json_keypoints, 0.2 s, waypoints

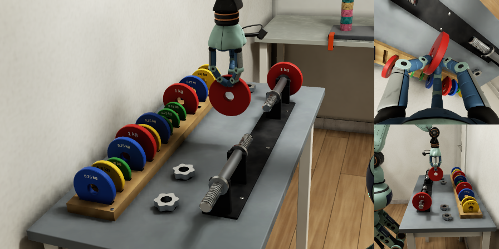R 416 -7 188, 0 1 -100, 1 100 1, 6, tips 0 -20 146, 6 5 145, -4 5 145. Base. Camera 50 1155 635, 35 -84 -42, -93 -36 -6
{"arm": {"points": [415.6, -7.8, 308.5, 415.6, -20.1, 188.4, 415.9, 6.4, 188.6], "thumb": [0.0, -19.6, 146.3], "index": [5.7, 5.0, 145.2], "middle": [-4.1, 5.1, 145.0]}, "base": [0.0, 0.0, 0.000]}

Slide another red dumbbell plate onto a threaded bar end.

{"arm": {"points": [379.0, 32.6, 288.5, 379.0, 8.4, 168.5, 379.0, 56.8, 168.5], "thumb": [0.0, 9.9, 128.6], "index": [-24.0, -14.0, 116.5], "middle": [25.4, -15.0, 116.2]}, "base": [0.7, 0.6, 0.000]}
